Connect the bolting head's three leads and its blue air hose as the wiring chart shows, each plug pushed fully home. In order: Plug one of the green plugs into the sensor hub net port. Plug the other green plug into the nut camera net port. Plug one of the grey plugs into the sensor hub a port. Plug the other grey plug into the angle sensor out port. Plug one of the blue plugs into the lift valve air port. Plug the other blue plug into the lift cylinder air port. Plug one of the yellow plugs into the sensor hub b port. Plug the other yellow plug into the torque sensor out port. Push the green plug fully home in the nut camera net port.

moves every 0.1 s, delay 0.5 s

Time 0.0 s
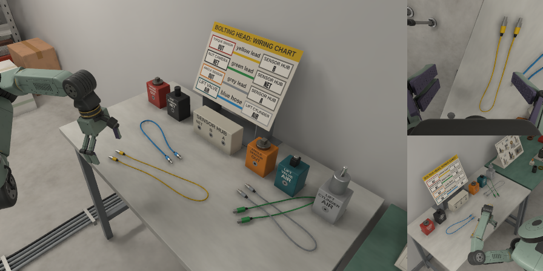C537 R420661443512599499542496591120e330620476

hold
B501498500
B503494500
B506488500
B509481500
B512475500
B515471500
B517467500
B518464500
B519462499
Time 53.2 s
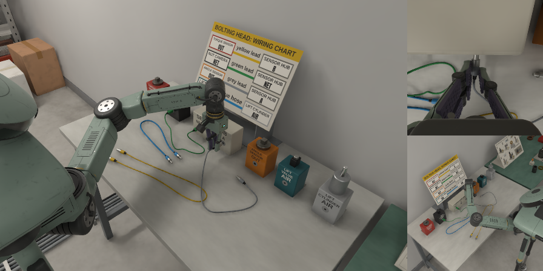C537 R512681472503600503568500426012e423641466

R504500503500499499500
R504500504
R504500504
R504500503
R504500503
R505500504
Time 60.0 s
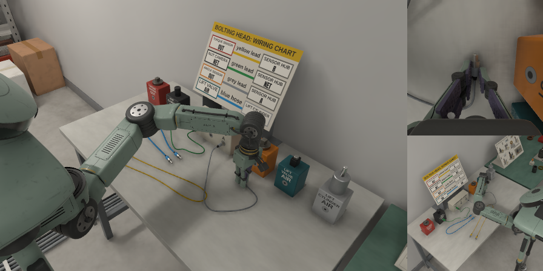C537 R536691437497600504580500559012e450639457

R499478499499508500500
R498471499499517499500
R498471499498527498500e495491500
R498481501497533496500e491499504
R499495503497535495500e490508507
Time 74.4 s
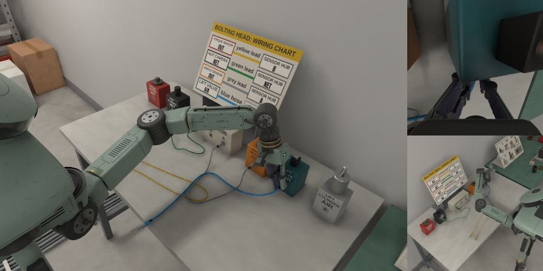C537 R564681423527593474565463434012e460643452

hold
R499499500500500500513
hold
hold
hold
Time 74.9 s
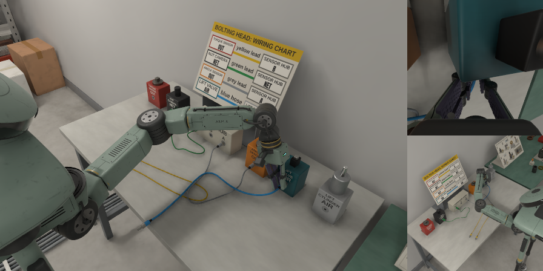C537 R564681423528593475565463434012e460643452

hold
hold
R497495500e496494501
R491486500500502499500
R481477499504505498500
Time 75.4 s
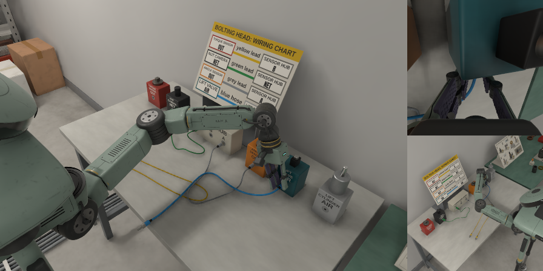C537 R564681423528593475565463434025e460643452

R469473498510509497500
R459471497516514497500
R451472496521518497500e463469507
R449475495522519498500e463471505
R452477495521519500500e472486505
R461481497517516501500e480494504
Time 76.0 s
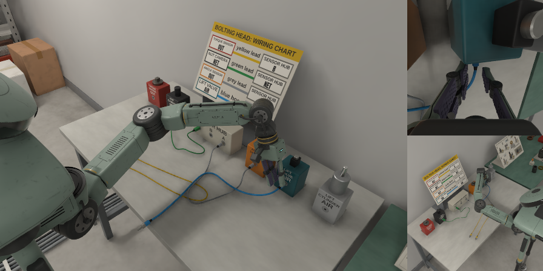C537 R558674423528593477561464429025e453638455

R471486498513511501500
R483491499508506501500
R493496499503503501500
hold
R500500500500500501500
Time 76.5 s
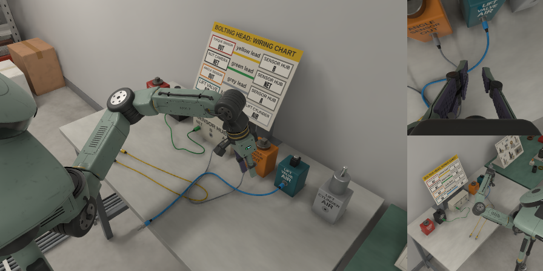C537 R534661421531595502534491407025e437627458

R500500500
B496501500
B485502500
B470505500
B457507500
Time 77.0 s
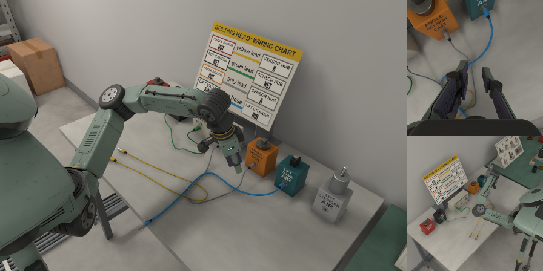C537 R526657421531594511523504403025e432625459

B449508501
B445509501
B448509500
B455507500
B469505500
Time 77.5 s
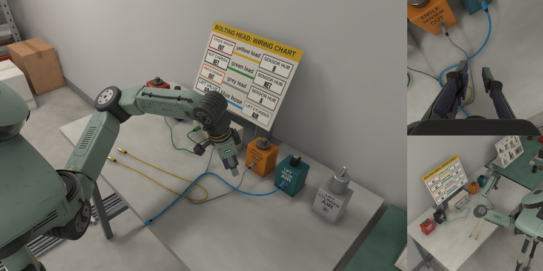C537 R519657415530595511524504403025e424625451

B485502500
hold
hold
hold
hold
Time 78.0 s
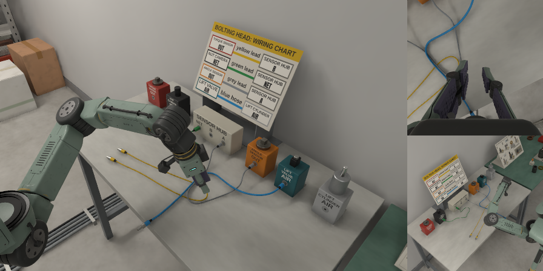C537 R498656399531595511524504403025e405625437

hold
hold
R496501500502507502500
R491503499504516504500
R486504498506524505500
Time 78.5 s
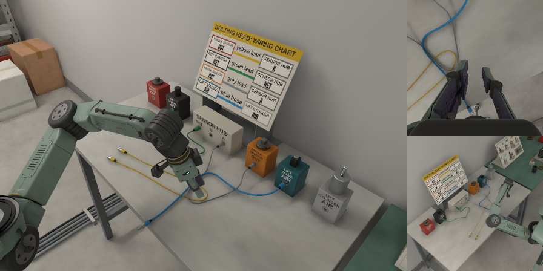C537 R496657397530595511524504403025e403625435

R481506498508531507500e492508505
R479507498509535508500e492508505
R479506498508537508500e494510505
R478507497508539508500e494513506
R477508497507538508500e492510505
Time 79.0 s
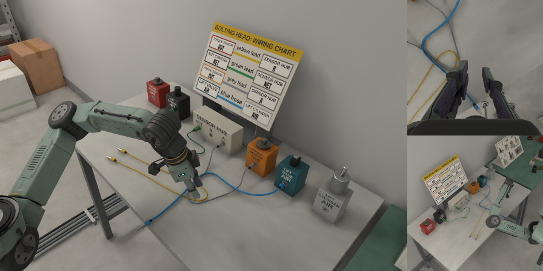C537 R493657397529595510508509401025e402626435

R478508498506538508500e485499502
R479508498506538508500e485500503
R478508498505538507500e485499502
R479509497503538507500e485502503
R478510497503539507500e483500502
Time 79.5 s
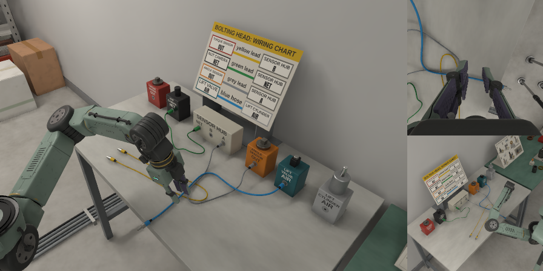C537 R480662395521597508435520427025e397632439

R478511498502539506500e484503502
R478511498501540506500e483502502
R478511498500539506500e486506502
R480510498500536505500e486505502
R482510498499533503500e486504501
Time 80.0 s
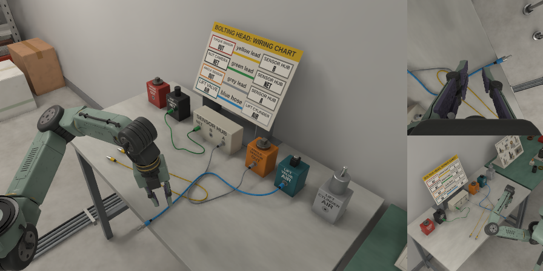C537 R468666394513599504401513491025e388632440

R485507499499526503500e490506502
R490505499499518502500e493501500
R496503499500509501500
hold
R500500500
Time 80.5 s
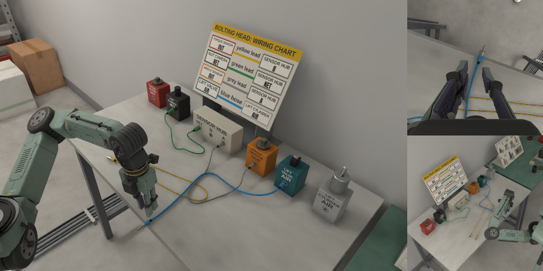C537 R457672393505600499415505553025e381634441

hold
hold
hold
R504511502500501502500
R508523504500503504500
R509530505499503504500e510512503
